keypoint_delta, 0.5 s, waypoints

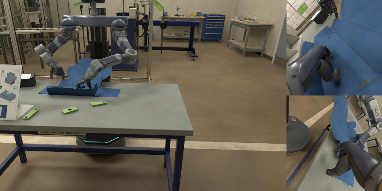R -651 560 1607, -4 99 -16, 100 3 -7, 51, tips 16 2 125, 15 92 125, 6 44 75, -10 40 66, -21 39 60. L -403 603 1438, 0 100 6, 98 1 -20, 26, tips 16 -19 106, 16 -75 107, 6 -44 74, -10 -40 66, -21 -39 60. Base. Camera 601, 1 40 92, 100 -2 0

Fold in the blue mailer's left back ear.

R517484411491496515481504514t500500500i500499500m500500500r500500500l500500501 L500516499505500501494500504t495502502i498493503m500500501r500500500l501500500
